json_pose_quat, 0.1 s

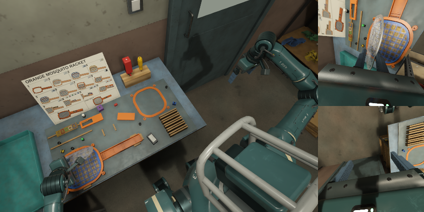R 382 -398 325, 0 0 -100, 0 100 0, 110. L 423 486 171, 50 0 -86, -86 1 -50, 28. Base. Camera 137 214 989, 38 -25 -89, -48 -87 3
{"right": {"position": [0.382, -0.398, 0.325], "rotation": [0.000, 0.000, -1.000, 0.000], "gripper": 0.110}, "left": {"position": [0.423, 0.486, 0.171], "rotation": [0.184, -0.680, 0.686, -0.184], "gripper": 0.028}, "base": [0.000, 0.000, 0.000]}

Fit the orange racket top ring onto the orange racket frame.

{"right": {"position": [0.381, -0.398, 0.325]}, "left": {"position": [0.397, 0.486, 0.146], "rotation": [0.184, -0.680, 0.685, -0.185]}}
